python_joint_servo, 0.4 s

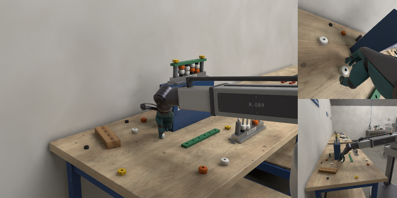R joints 22 81 124 -32 -59 60, 658 -322 31, 1 -1 -100, 34 -94 1, 44, tips 15 18 122, 21 77 124, 4 77 123, -12 77 119, -27 79 107. Torso joints 670. Base. Camera 209 807 526, 39 -88 -27, -91 -41 0
arm.servo_j([0.379, 1.421, 0.124, -0.559, -1.023, 1.046])
arm.gripper.move(0.044)
arm.move_thumb(0.015, 0.018, 0.122)
arm.move_index(0.021, 0.077, 0.124)
arm.move_middle(0.004, 0.077, 0.123)
arm.move_ring(-0.012, 0.077, 0.119)
arm.move_little(-0.027, 0.079, 0.107)
torso.move(0.670)
base.move(0.000, 0.000, 0.000)

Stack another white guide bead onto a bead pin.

arm.servo_j([0.379, 1.400, 0.126, -0.566, -1.005, 1.060])
arm.gripper.move(0.024)
arm.move_thumb(0.015, 0.029, 0.122)
arm.move_index(0.021, 0.066, 0.123)
arm.move_middle(0.004, 0.066, 0.123)
arm.move_ring(-0.012, 0.071, 0.119)
arm.move_little(-0.027, 0.071, 0.108)
